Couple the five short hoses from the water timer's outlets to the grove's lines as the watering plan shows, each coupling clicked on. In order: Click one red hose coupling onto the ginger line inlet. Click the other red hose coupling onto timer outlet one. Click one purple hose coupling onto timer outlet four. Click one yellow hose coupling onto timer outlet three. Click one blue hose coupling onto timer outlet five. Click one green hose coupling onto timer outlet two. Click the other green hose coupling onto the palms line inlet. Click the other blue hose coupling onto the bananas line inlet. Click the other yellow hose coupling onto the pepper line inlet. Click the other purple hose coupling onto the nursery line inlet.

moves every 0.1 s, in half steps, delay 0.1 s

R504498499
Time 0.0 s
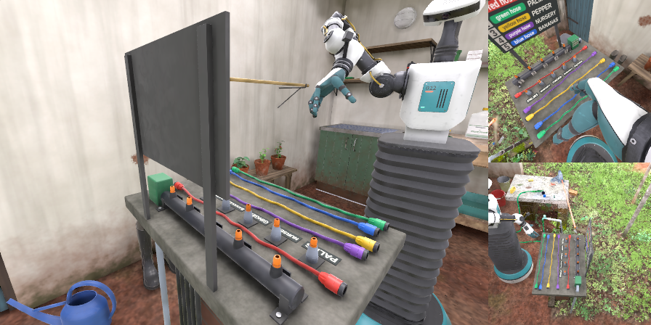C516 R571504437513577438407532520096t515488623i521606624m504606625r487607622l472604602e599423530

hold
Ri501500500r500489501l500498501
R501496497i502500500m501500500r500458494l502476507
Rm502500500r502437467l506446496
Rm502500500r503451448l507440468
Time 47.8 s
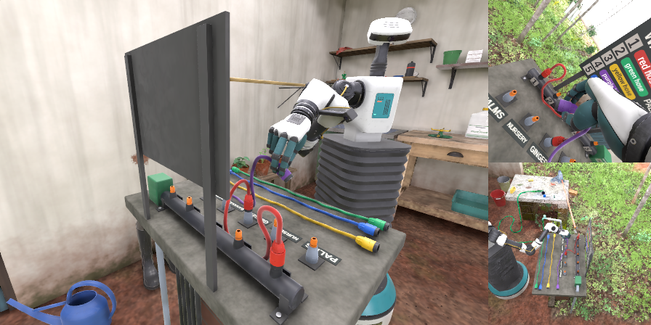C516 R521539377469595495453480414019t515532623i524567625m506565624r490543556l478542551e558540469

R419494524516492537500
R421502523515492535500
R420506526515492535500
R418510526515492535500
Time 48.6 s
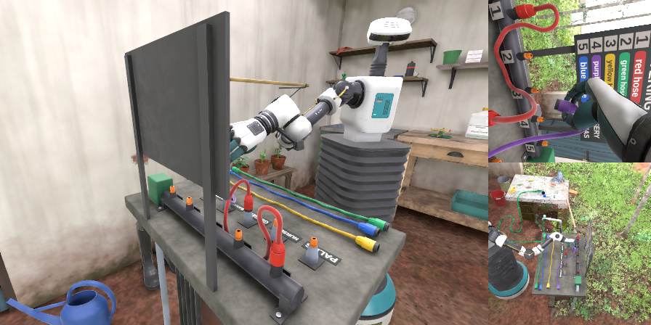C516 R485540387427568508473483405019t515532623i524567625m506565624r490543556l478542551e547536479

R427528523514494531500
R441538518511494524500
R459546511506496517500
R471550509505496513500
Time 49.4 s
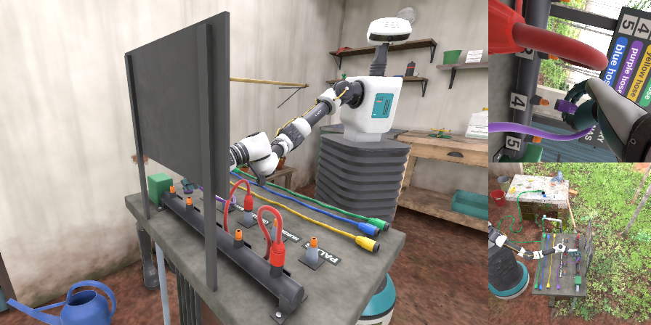C516 R463556391411544510483489402019t515532623i524567625m506565624r490543556l478542551e548539480

hold
hold
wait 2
R503492503
Rt505529487i497481493m499488496
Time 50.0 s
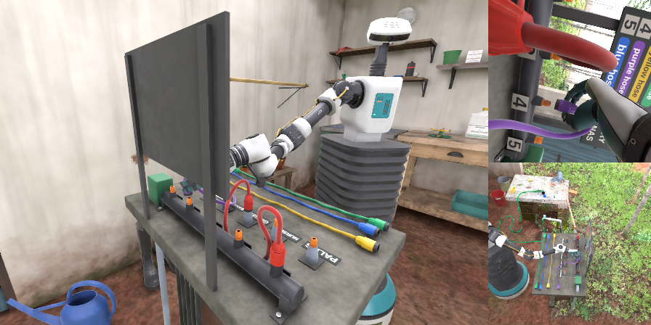C516 R463557391411544510483489402019t515532623i524567625m506565624r490543556l478542551e548539480

hold
hold
hold
R505504507509500501500
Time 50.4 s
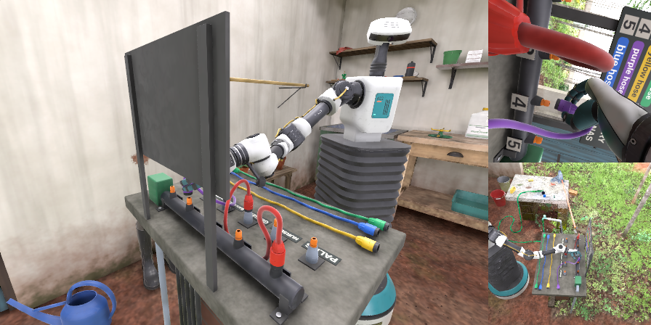C516 R463556391411544510483489402019t516532623i523567625m505565624r490543556l478542551e548539480

R505512509518500502500
R505516507
R503514503
R503516503
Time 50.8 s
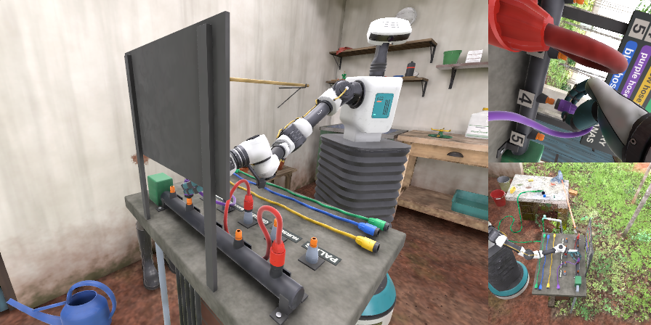C516 R463559392410542514483496401019t516532623i523567625m505564624r490543556l478542551e549539479

R503514503
hold
hold
R501500504502500499500
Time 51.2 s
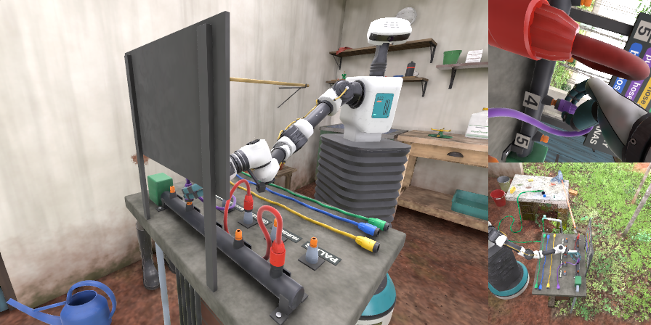C516 R463562392410542513483496401019t516532623i522567625m505564624r490543556l478542551e550540478

Rt503529487
hold
R504500505
hold
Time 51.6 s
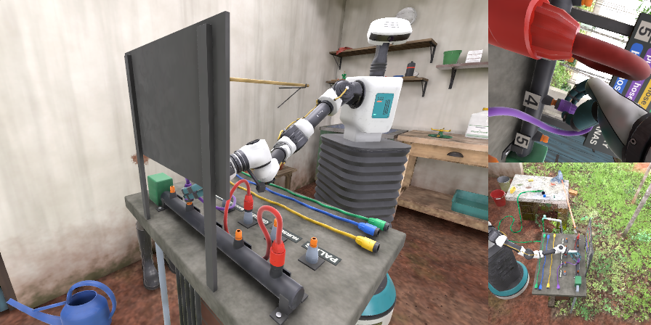C516 R463562392410542514483497401019t516532623i522567625m505565624r490543556l478542551e551540478

hold
R502510506498500501500
R501520508494500500500
R502528510490500502500
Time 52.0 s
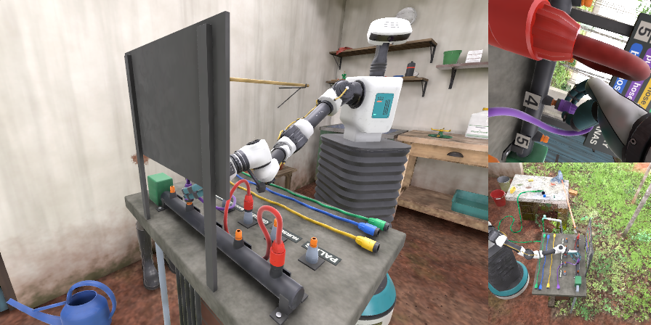C516 R463562392410541513484496401019t515532623i522567625m505565624r490543556l478542551e551540478

R500532511487500500500
R500540513489500500500
R500546513491500499500i499483495m501486494
R500540511
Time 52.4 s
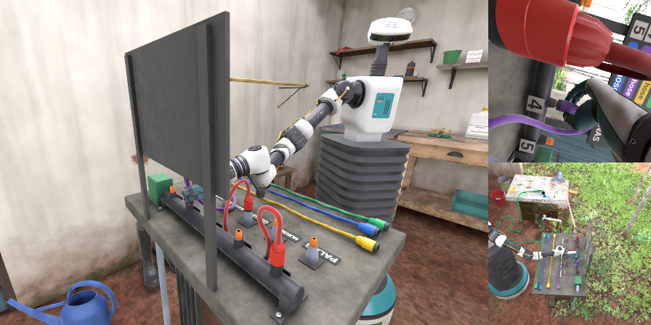C516 R463565392409541509485486402019t513534622i522568625m504566625r490543556l478542551e550542480

R498536511500502496500
R498536511502502495500
hold
hold
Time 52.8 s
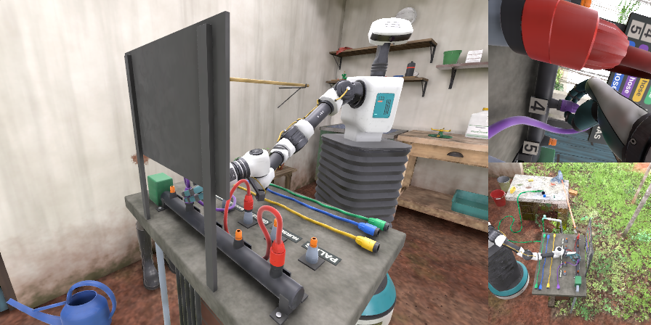C516 R464565393408540507485482403018t511535622i522569625m504568625r490543556l478542551e550542481

hold
R498522507509502495500
R500510506512502493500
R501498504515502494500
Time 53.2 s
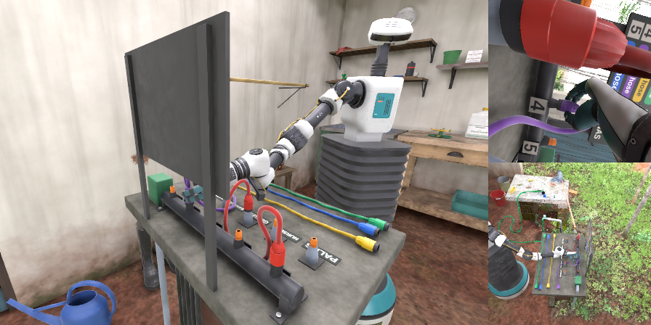C516 R464565393409540507485484402018t511535622i522569625m504568625r490543556l478542551e550542481

R503488503515502494500
R503488503
hold
Rt503528487m500486494
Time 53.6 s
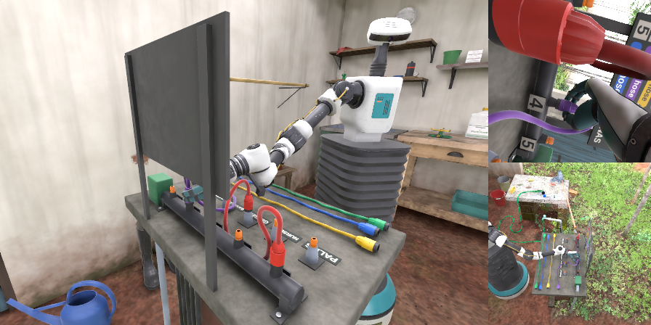C516 R463564392410542511484491402019t515534623i523569625m505566624r490543556l478542551e550541480

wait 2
R502496506t501515495i499490498m500493498
R502500506t501500500i500499500m500499500
Rt500498500i500502500m500502500
R502500506t500496500i500504500m500504500
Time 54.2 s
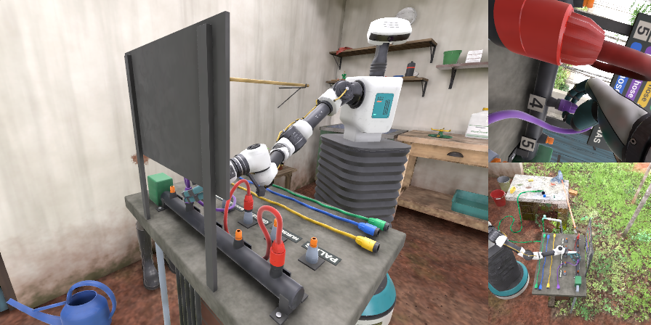C516 R464564392410542511484492402021t515532623i523570626m505568625r490543556l478542551e550541480

Ri500503500
Rm500502500
hold
Ri500498500
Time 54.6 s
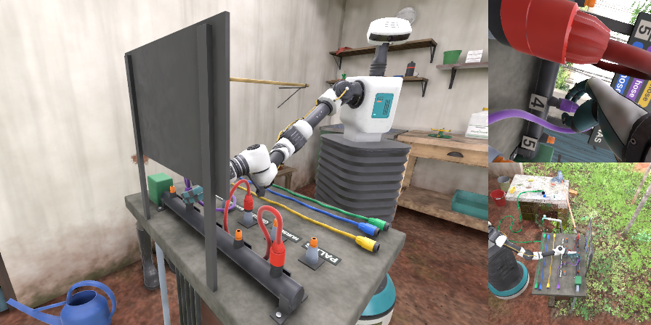C516 R463565393410542511484492402028t515529623i523573626m505572625r490543556l478542551e550541480

hold
R513492501t500491501i500502500m501506500r500498503l500499504
R530486500t500490501i500504499m501507500r500497504l500499503
R553472493t500490501i500505499m501507500r500498506l501498505
R575454485497502497500m500501501l500500503
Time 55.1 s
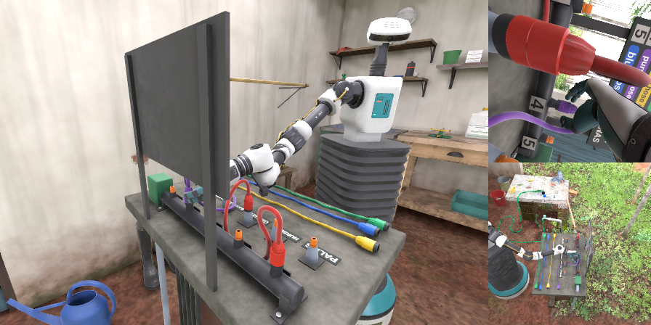C516 R467564392410542511484492402040t515521624i523575625m506578625r490541559l478541554e550542481

R581438472493504488500t500497500i501501500m500499500l500501503
R566432460489508476500m500498500r500500502l500500502
R552428451484510470500r500500502
R545432449481510466500t501499500r500500502
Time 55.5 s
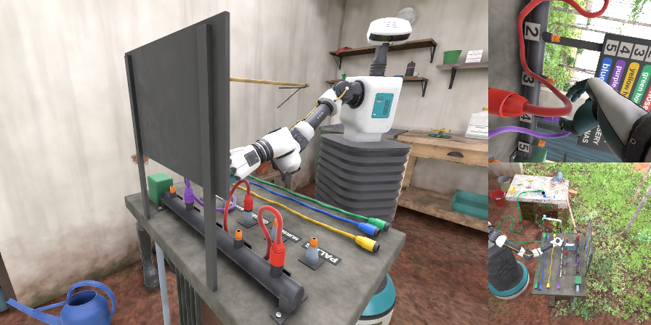C516 R482552386416553512479488403045t514517624i524577625m506578625r490540563l478540558e552543479

R545440453481510466500r500500502l501500501
R547450461481510466500
R555464469481510466500l501500501
R561476475481508466500l500499501
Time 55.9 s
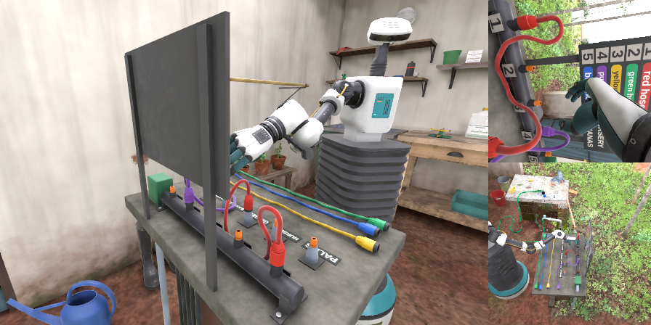C516 R492543376432573509468482407046t515517624i524577625m506578625r490540566l479540559e558537466

R565488480481510466500
R570500487481510466500
R574510492481510466500
R576518497483510466500
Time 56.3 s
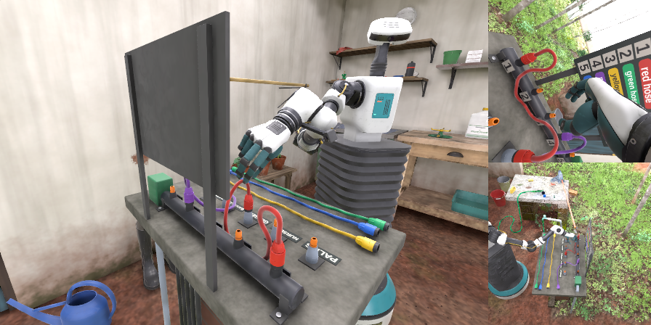C516 R506542372452587502458479412046t515517624i524577625m506578625r490540566l478539560e562536461

R578522498482510464500
R579524500481510466500
R579526500481508466500
R581528500481508466500
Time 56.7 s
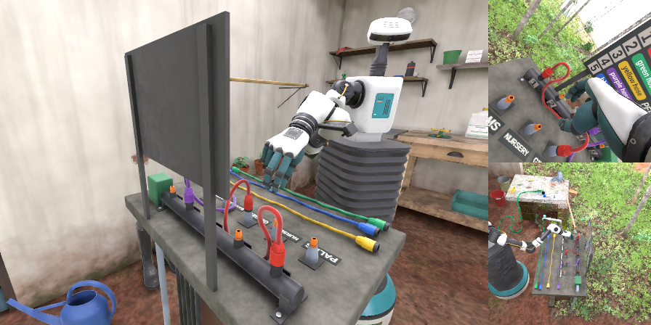C516 R522548371474596493446479418046t515517624i524577625m506578625r490540566l478539560e564541464

R584530501483510466500
R589532503483510466500
R594538506483510466500
R597542509483508466500
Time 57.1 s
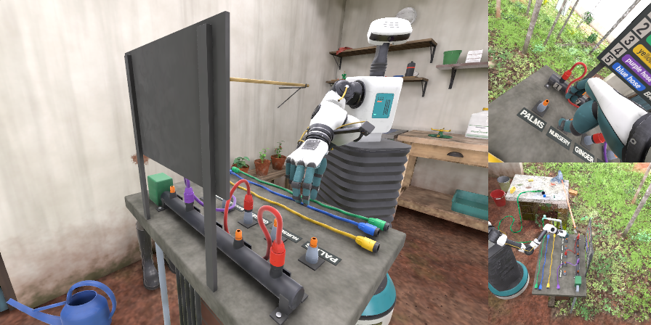C516 R541555370497598481436483425046t515517624i524577625m506578625r490540566l478539560e567548469

R598546510484508470500
R598552517486508473500
R596554517487506477500
R599556519487506477500
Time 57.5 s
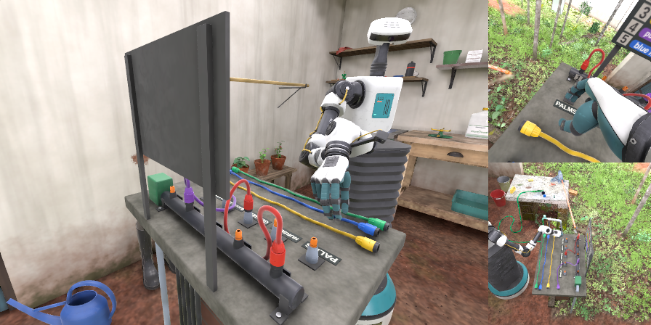C516 R561566372515594470429489430046t515517624i524577625m506578625r490540566l478539560e573557476

R577542516491504482500
R540520511
hold
hold
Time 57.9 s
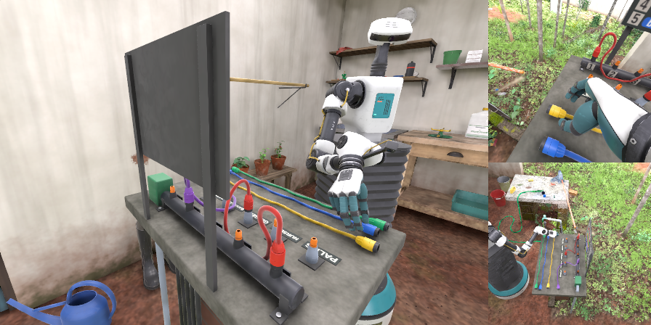C516 R574573374524591465427493432046t515517624i524577625m506578625r490540566l478539560e583565482

hold
hold
hold
R503496501498500501500
R503498501
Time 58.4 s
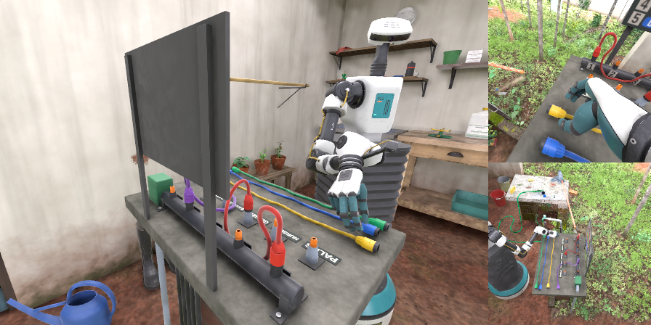C516 R574573374524591465427493432046t515517624i524577625m506578625r490540566l478539560e583565482

hold
hold
hold
R505514496t500504500i499499500m500498500
R508532488500498500500t501513499i499494500m500494499r500500498l501500498
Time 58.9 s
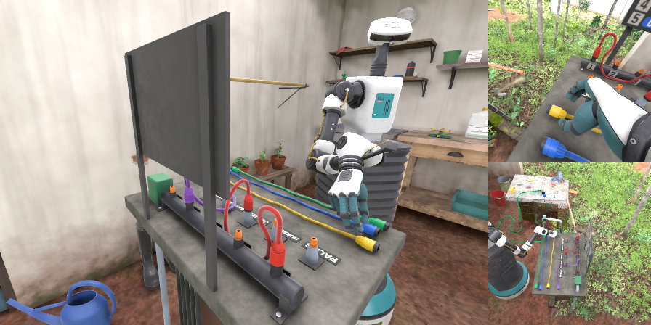C516 R574574374524590465427493432046t515517624i524577625m506577625r490540566l478539560e583565482

R511536485t500504500i500498500m500498500r501500500l501500500
R510530488t501516497i499491499m500492498r500500498l500500499
R509526490500500500500t499495501i500500501m500500501r500500501l500500501
R508524493t499497501i500498501m500498501
